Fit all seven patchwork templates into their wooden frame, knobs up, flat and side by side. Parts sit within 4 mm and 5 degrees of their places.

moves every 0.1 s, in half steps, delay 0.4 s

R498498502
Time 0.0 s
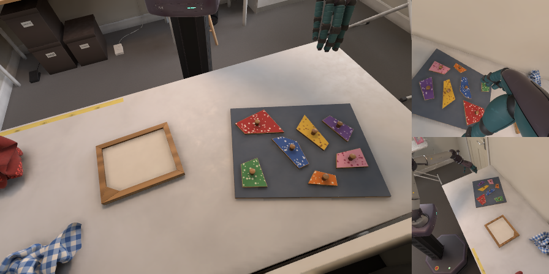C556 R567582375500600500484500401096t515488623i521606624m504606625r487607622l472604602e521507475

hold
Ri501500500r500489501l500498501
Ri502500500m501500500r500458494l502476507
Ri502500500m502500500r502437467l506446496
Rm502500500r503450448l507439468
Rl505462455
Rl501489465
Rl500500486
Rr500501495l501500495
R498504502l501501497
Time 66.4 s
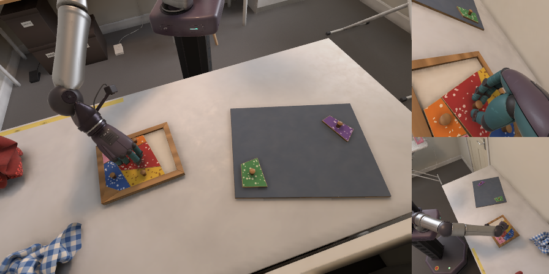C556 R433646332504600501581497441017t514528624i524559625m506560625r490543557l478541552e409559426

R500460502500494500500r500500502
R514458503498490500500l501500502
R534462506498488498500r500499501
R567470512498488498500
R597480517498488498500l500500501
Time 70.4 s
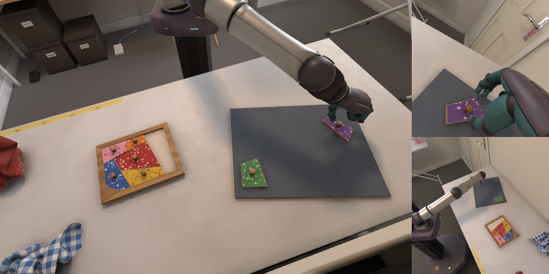C556 R591638354515599500599485501042t515518624i524575625m506575625r490540566l479539559e495573411

R496496502
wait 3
R498504504t500502500i500498500m500498500
R498512504500500498500t500504500i500495500m500496500
R498522504
R498526502t500504500i500495500m500496500
R498526502i500495500m500496500
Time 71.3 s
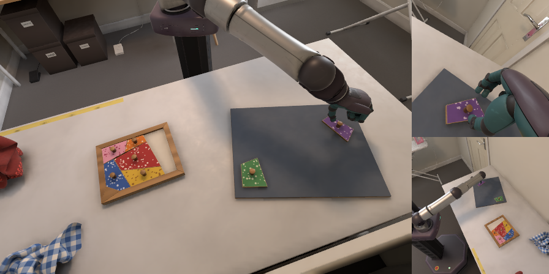C556 R591638354515599500599485501042t515518624i524575625m506575625r490540566l479539559e495573411

R500520502t500503500i500495500m500496500
R498514502t500503500i500495500m500496500
R498510502t500503500i500495500m500496500
Rt499503500i500495500m500496500
R498500502t499503500i500495500m500496500
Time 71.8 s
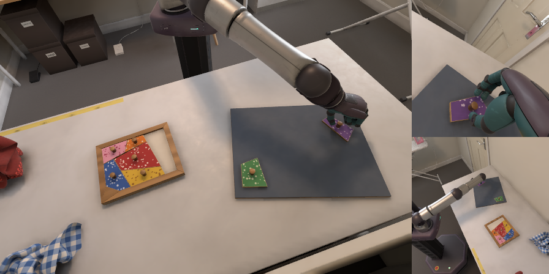C556 R591644354516599500599484501030t515523624i524567625m506569625r490540566l479539559e494576411

Rt500504500i500495500m500496500
Rt500504500i500495500m500496500
Rt500504500i500495500m500496500
Rt500504500i500494500m500496500
Rt500499500i500499499m500496500
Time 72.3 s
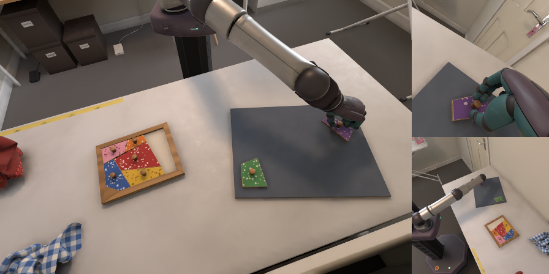C556 R591646354516599500599484501018t515528624i524560625m506562625r490540566l479539559e495578411

Ri500500499m500496500
Rm500495500
R498496502500502500500t501506499i499496500m500500499
R498488504500506500500t501512498i499494499m500500499r500501498l500500498
R496480504500510500500t500508498i499496499m500501499r500500497
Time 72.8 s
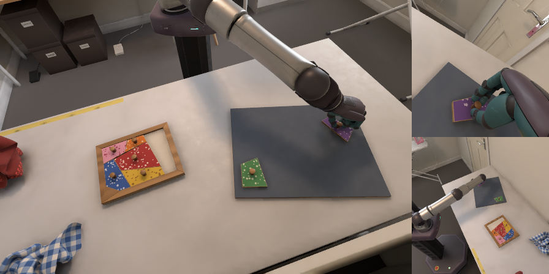C556 R591646354516599500599484501011t515530624i524555626m506557625r490540566l479539559e495577411

R490468503498516500500i499496499m500498499r500500497l501500497
R484460501498524500500t501506498i499495498m500496498r500500497
R472458500500534500500r500500497l501501498
R462462498500540500500t501507499r500500497l500500498
R448472495500544500500i498495498r500500497l500500498
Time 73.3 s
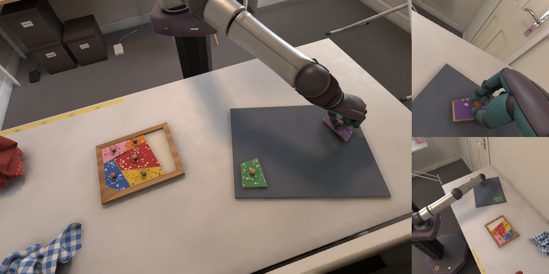C556 R591644354516599500599484497008t515533624i524554626m506557625r490540563l478539558e494575411

R437482491500544500500t501509498m500496498l500500498
R431490492500546500500t501510497i498494498m500495498r500501498l500501498
R429496492500546500500r500501498l500501498
R429498492500546500500l500501498
R429498492500544500500r499501499
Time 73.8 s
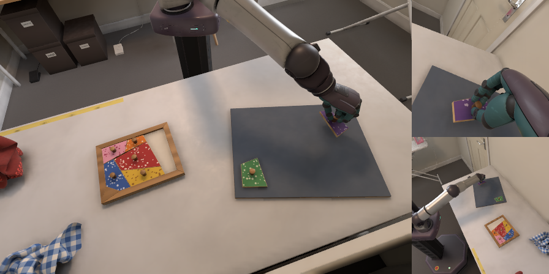C556 R583636353515599495594485470008t515532624i524553625m506556625r490540559l479540554e486558413

R429496490498544502500
R429498490498544502500
R429498492500546502500r500501499l500501499
R429498492500546500500
R429496490500546500500
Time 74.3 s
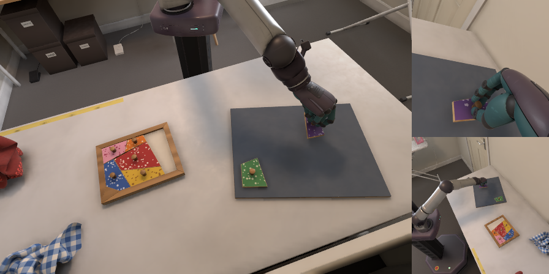C556 R567636350513599491577484438007t515533624i524553626m506556625r490541557l478541551e484542420

R429496490500546502500
R431496490498546502500
R431498490498546502500
R431498490498544502500
R431498490500544502500
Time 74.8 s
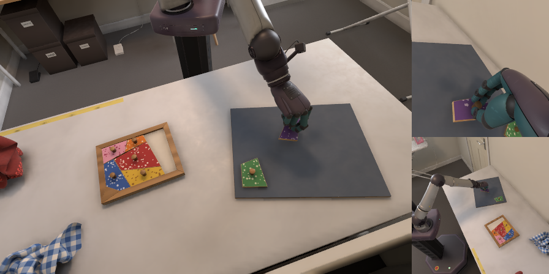C556 R551636347508599487551484415007t515533624i524553626m506556625r490542556l478542551e494532432

R431498492500546502500
R431498492500546502500
R431498492500546502500
R431498490500544502500
R431498490500544502500
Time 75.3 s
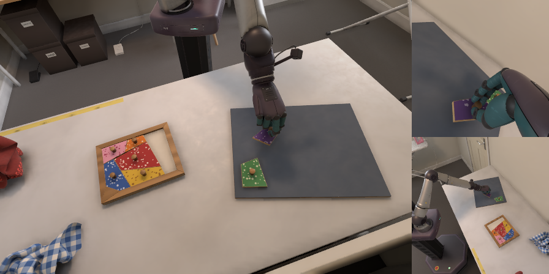C556 R535636345503599485518485403007t515533624i524553626m506556625r490542556l478542551e510533445

R431498490500546502500
R431498490500546500500
R433498490500546500500
R431498490500546502500
R431500490500546502500
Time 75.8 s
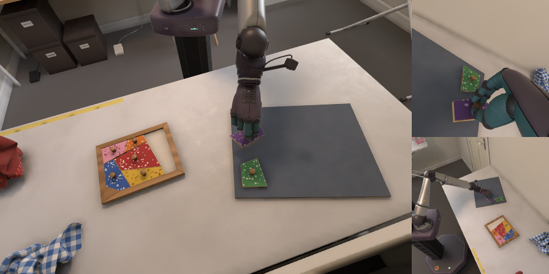C556 R520636342497599485483485403007t515533624i524553626m506556625r490542556l478542551e524542453

R431498490498544502500
R429498490500544500500e511560475
R429498490500544500500e504556470
R429500490500546500500
R427500488500546502500
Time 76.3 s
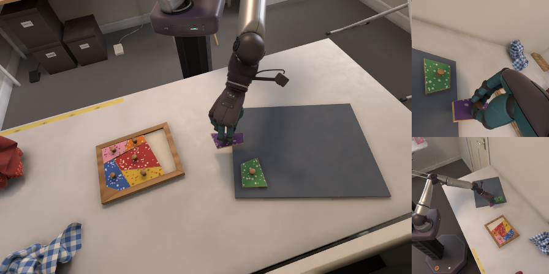C556 R504636339492599487449485415007t515533624i524553626m506556625r490542556l478542551e532556453

R429498488500546500500
R429498488500546500500
R429498490500546500500
R429498490500544500500
R429496490500544500500
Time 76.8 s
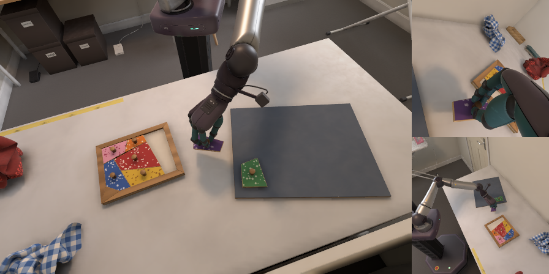C556 R488636336488599491423485438007t515533624i524553626m506556625r490542556l478542551e533568446

R429498490500544500500
R429500490500546500500
R435502490500546500500
R443508491500544500500
R454512493500540500500
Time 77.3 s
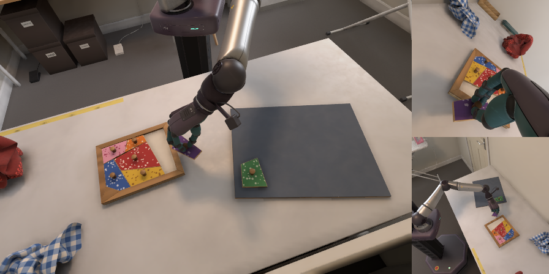C556 R472636334485599496406485469007t515533624i524553626m506556625r490542556l478542551e526575434

R462516496500536500500
R472518498500530500500
R480522499500524498500
R488520501500516498500
R494516502500512498500
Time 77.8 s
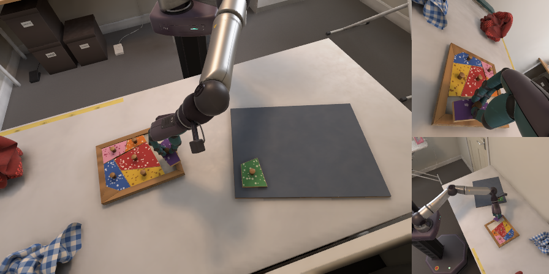C556 R460637331484599501401484503007t515533624i524553626m506556625r490542556l478542551e513580421

R498508502i498493497m500496498r500501500
hold
R498500502
hold
hold
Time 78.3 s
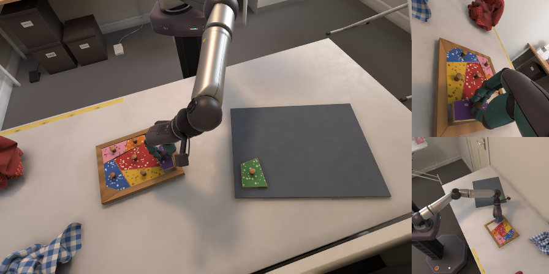C556 R456642331485599503403485518007t515533624i524553626m506556625r490542556l478542551e504584414

hold
R500500504496498506500
R502502504495494510500
R504504506491492515500
R502504504491492513500
R502506504e523522513
R500508502496498504500e508520506
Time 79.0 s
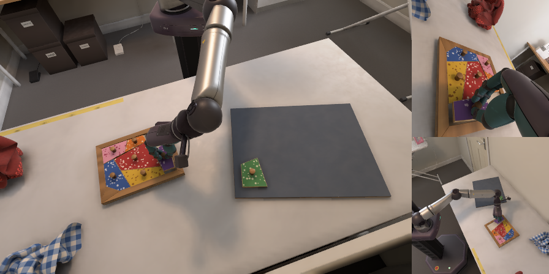C556 R456643331485599503403484519007t515532624i524553625m506556625r490543556l478542551e504585414

R498508502
R498506502500500502500
R500504500
R504502498
R504502496
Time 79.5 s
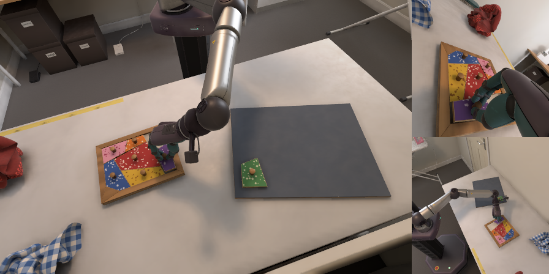C556 R457644331477597497404478515007t515532624i524553625m506556625r490543556l478542551e510589418

hold
R500502500
R500502502
hold
hold
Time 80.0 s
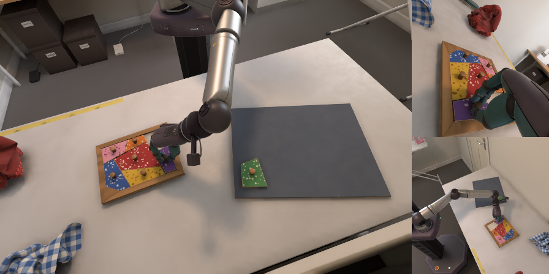C556 R457645330476597497404477515007t515533624i524553625m506556625r490543556l478542551e509590417

hold
Rt501507498i499495498m499497499
R500496502t500502500i500498500m500499500
Rt500499500i500501500m500501500
R498496502t500497500i500503500m501503500
Rt500495499i500505499m500505499
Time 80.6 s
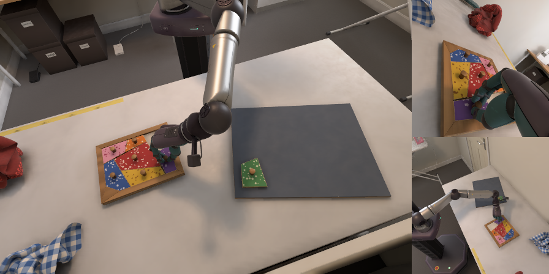C556 R457646330476597497404477515007t515533624i524553625m506556625r490543556l478542551e509590417

Rt500494500i501513500m500507500r500498503l500498503
Rt500497500i500509500r500497504l500499503
R498496502t501497501i499509500m500507501r500499505l501498506
R498488502500496498500t501491501i499510500m500511500r500499503l501499503
R498476502500490498500l501498503
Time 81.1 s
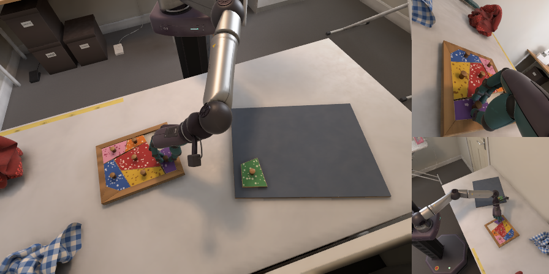C556 R458646330476597497404477515016t514529624i524558625m506561625r490543556l478542551e509590417

R498464504500482498500t500494500r500500502l501499503
R500456504500476498500r500500502
R506458504500468498500r500500502
R512464501500460498500r500500502l500500501
R524476499502456498500r500500502
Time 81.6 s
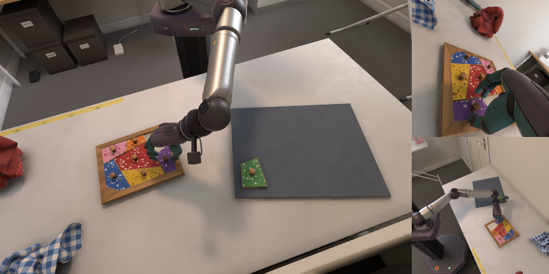C556 R458643330477597497403478511040t515519625i524574626m506574625r490540562l479539557e510589418

R534486496502454498500r500500502
R540494494502454498500
R542498494502456498500e528474535
R542498494502456496500e524474533
R542498494502456496500e518470527
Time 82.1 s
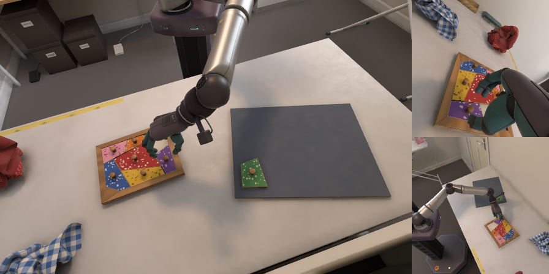C556 R461636329481598491403480484042t515518624i524575626m506575625r490540565l479539559e519580426

R540498494502454498500e511460525
R542498494502454498500
R540498494502454498500
R542498494502456498500
R542498494502456498500
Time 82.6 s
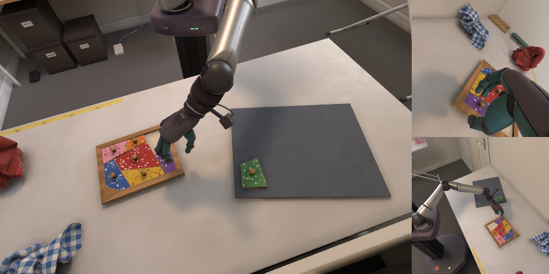C556 R471636327487598488415482450042t515518624i524575626m506575625r490540566l479539559e525573433

R542498494502456498500
R540498494502454498500
R540498494504454498500
R540498494504454498500
R542496494504456500500
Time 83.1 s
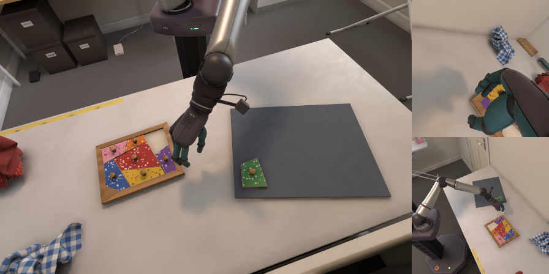C556 R481636325493599486438485423042t515518624i524575626m506575625r490540566l479539559e524562436

R542496494502456500500
R542496492502454500500
R542496492502454498500
R542496492504454498500
R542496494504454500500
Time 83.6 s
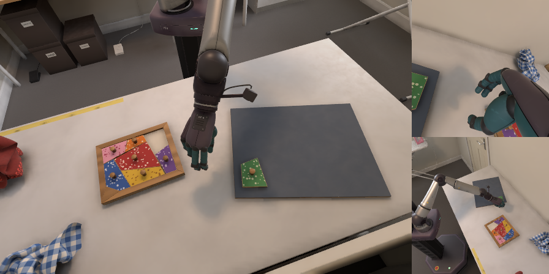C556 R490636323498599488468488406042t515518624i524575626m506575625r490540566l479539559e513547434

R542496492502454500500
R542498492502454500500
R542498492502456500500
R542496492504456500500
R542498494504454500500
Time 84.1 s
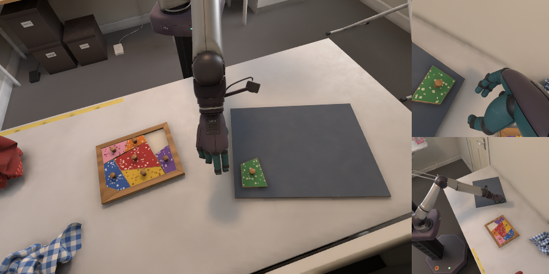C556 R501636321502600490504490401042t515518624i524575626m506575625r490540566l479539559e495538428

R540498494502454500500
R540498494502456502500e462534470
R538498494502460502500e477536473
R534500494502464500500e485538475
R526504497502470500500e487536477
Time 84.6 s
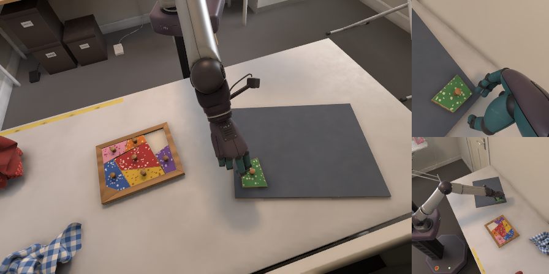C556 R511636319503600494539493408042t515518624i524575626m506575625r490540566l479539559e479539421

R520508497500476500500
R516512499500484500500
R510512499500488500500
hold
hold
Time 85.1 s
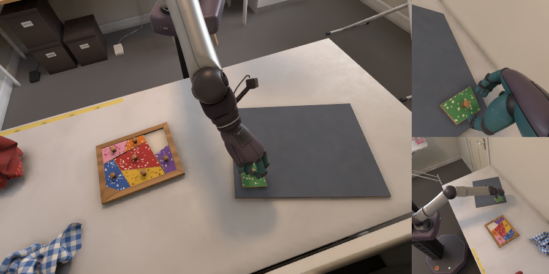C556 R519636318503600496564495423042t515518624i524575626m506575625r490540566l479539559e472546415

hold
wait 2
R500506502t500505500i500495500m500495500
R502514502
R502522502t500505500i500494500m500495500
R500524502t500504500i500494500m500495500
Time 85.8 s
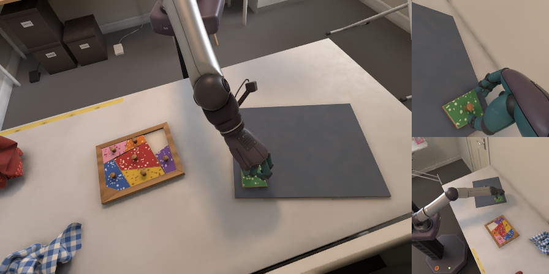C556 R520638317503600497569495428042t515518624i524575626m506575625r490540566l479539559e472550413

R500524502t500504500i500494500m500495500
R498522502t500504500i500494500m500495500
R498518502t500505500i500494500m500495500
R498510500t500505500i500494500m500495500
R498504500t500505500i500494500m500495500
